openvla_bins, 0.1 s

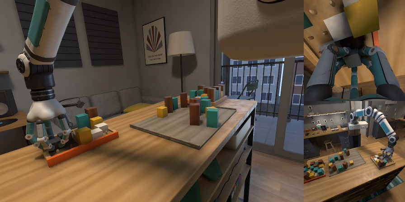R -326 139 479, 7 97 22, -45 22 -86, 39, tips 0 -28 146, 25 -5 146, 17 20 146, -17 24 146, -30 -9 147. Base. Camera 257, -8 -97 -22

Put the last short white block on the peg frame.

128 127 128 128 128 128 65 128 127 128 128 128 128 129 129 128 128 128 128 127 127 128 128 128 128
